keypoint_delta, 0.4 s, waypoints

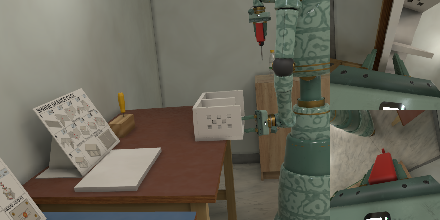R 547 105 2324, 0 100 0, -84 0 54, 42. L 305 488 1787, -100 2 1, -2 -100 0, 46. Base. Camera 1297, -2 21 98, 99 11 0

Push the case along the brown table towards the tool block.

R500499499491500506508499496 L530484445506518547504478546 B500500500
